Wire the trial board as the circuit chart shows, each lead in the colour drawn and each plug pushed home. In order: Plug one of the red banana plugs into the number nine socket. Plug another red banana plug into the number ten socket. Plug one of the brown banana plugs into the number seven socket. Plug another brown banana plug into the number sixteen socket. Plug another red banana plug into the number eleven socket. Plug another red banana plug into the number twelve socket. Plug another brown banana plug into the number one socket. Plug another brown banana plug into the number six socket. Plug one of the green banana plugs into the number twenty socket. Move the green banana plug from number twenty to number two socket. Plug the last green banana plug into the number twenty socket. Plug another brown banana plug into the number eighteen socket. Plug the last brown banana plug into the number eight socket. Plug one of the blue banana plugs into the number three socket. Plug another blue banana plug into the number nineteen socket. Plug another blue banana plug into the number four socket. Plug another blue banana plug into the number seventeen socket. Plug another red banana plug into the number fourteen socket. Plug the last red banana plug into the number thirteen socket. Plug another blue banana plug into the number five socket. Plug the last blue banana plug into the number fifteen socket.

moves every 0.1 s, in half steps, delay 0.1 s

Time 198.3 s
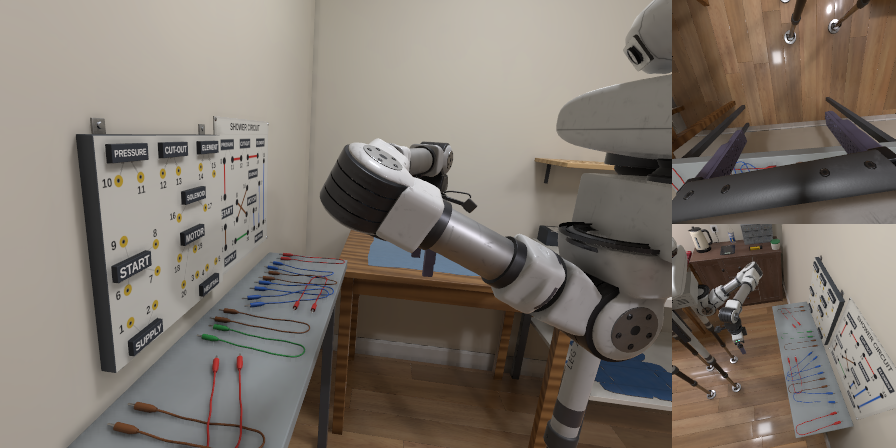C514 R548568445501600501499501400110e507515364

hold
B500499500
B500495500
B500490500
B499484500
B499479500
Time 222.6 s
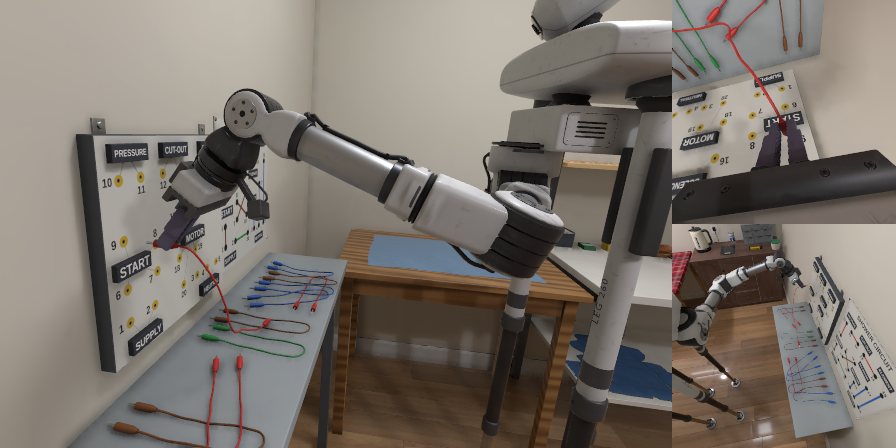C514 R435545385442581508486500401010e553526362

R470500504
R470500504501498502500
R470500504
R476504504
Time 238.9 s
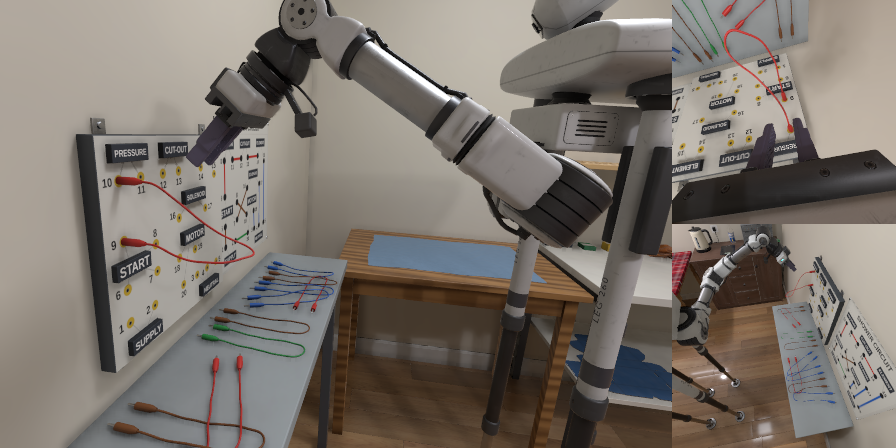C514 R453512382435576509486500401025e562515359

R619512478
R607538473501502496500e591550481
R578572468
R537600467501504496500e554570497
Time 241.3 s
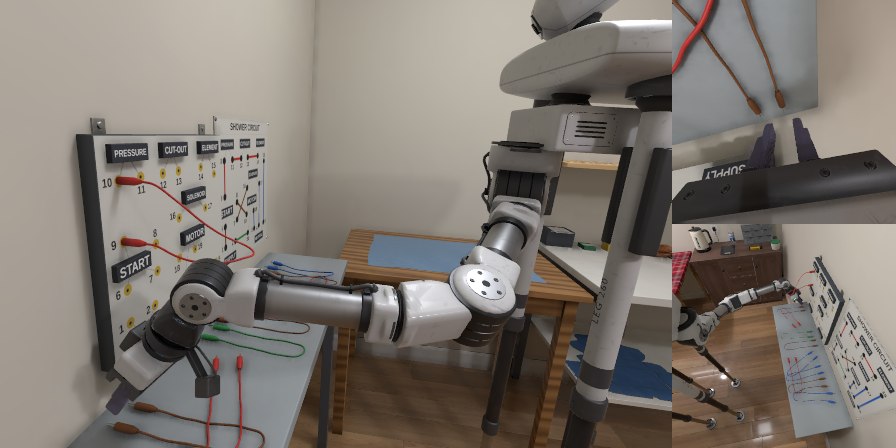C514 R426599367444582512479500402025e548554370

hold
hold
hold
R500528500
R502554499
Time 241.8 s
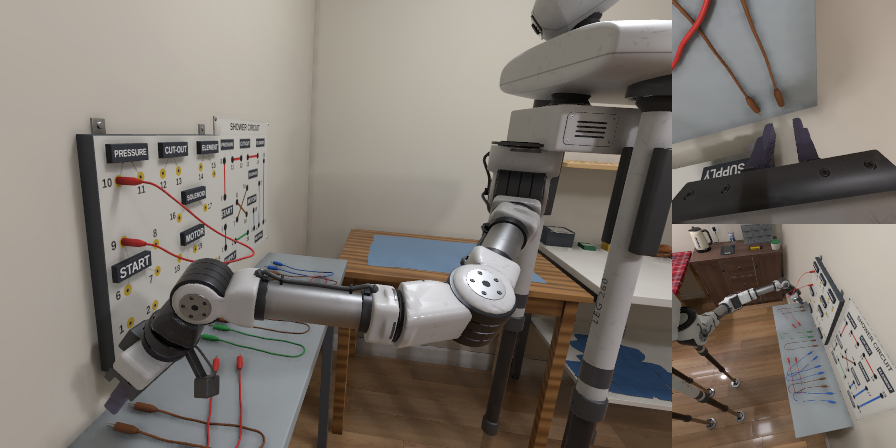C514 R425599367443581513478500402025e548554370

R502560499
R500544500
R500524500
hold
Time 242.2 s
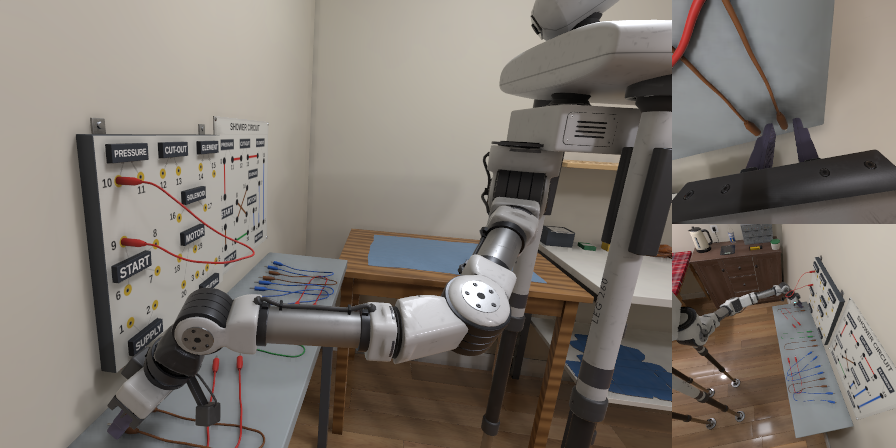C514 R426610367443581513478500402025e548560373

R500500500
R500500500500500500474
hold
hold
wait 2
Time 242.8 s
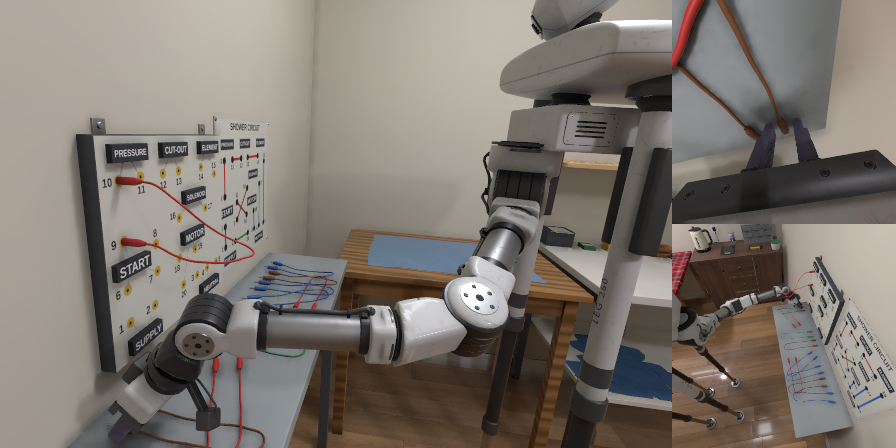C514 R426611367443581513478500402025e548560373

hold
hold
hold
R516474505e522490482
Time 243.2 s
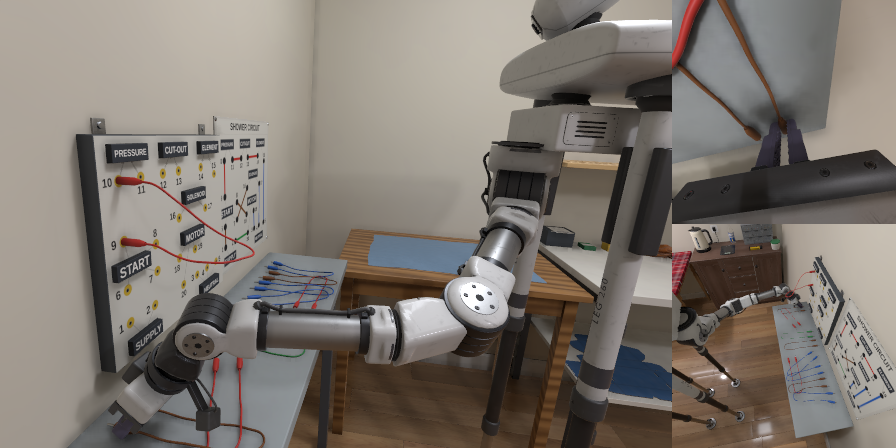C514 R426611367443581513478500402010e548560373

R540450512500498500500
R571444519500496500500
R593448526500496500500
R588434524502496499500e579496466
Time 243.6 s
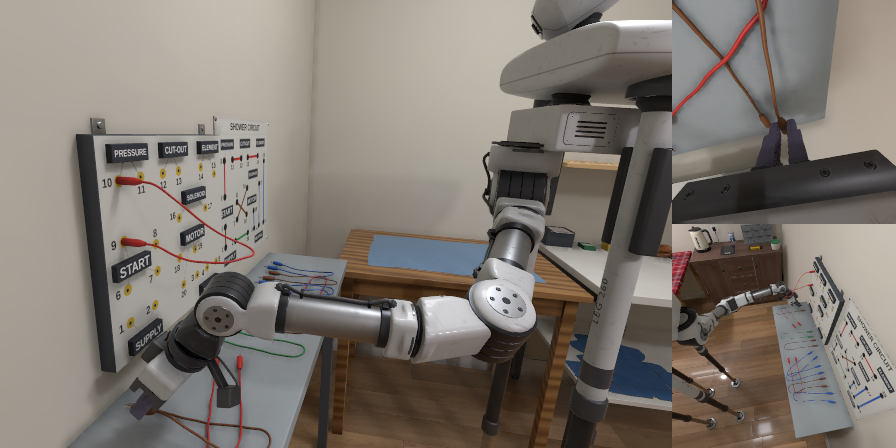C514 R434602369442581511480500402010e558560367

R566410521502496499500e553472470
R536390513e517454475
R511382507e492442482
R497378505e480434485
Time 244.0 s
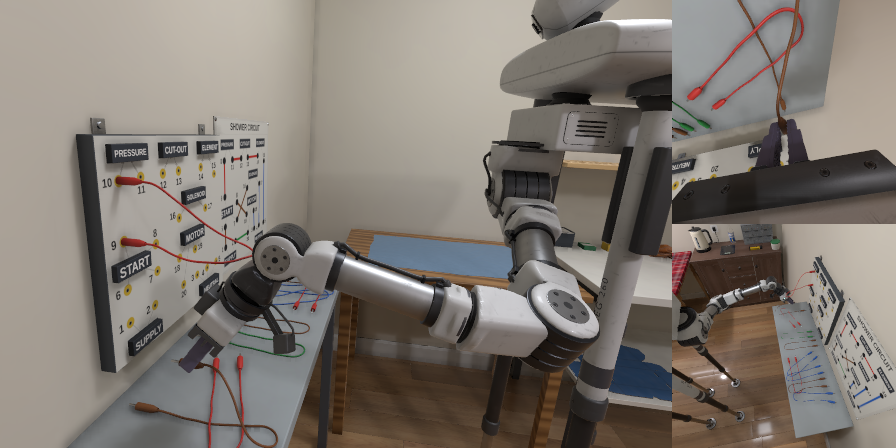C514 R448583373442581510483500401010e570555361

R497376503e475430489
R497376503e472428492
R497378503e473428496
R497378503e475428500
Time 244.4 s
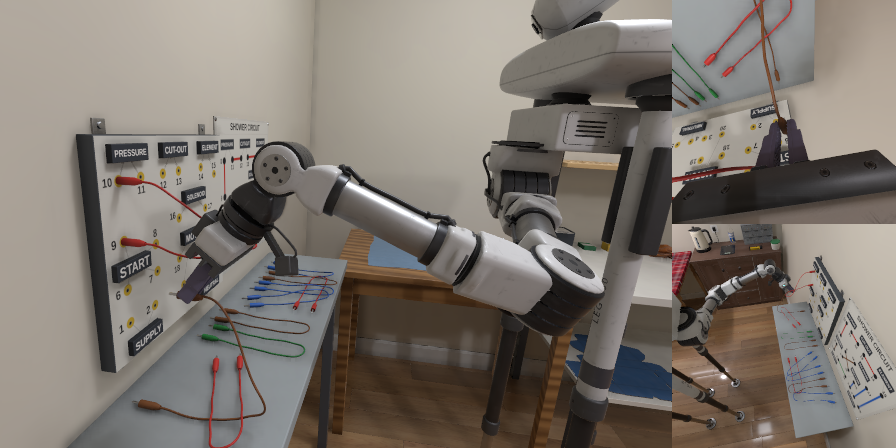C514 R447556374442581510483500401010e566540358

R497376503e474428504
R497378505
R497378503e477424512
R496378501e474416517
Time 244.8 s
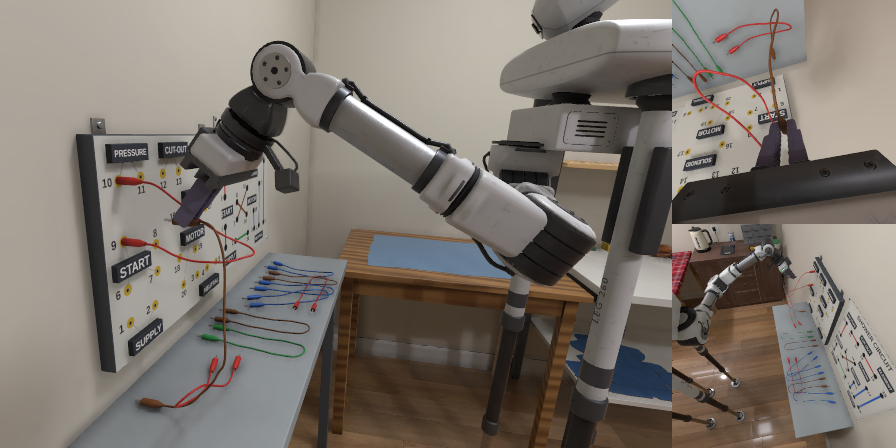C514 R447529374442581510483500401010e560525359

R497376503e476416523
R499378503e473418528
R499384503e471422533
R497404503e477434533
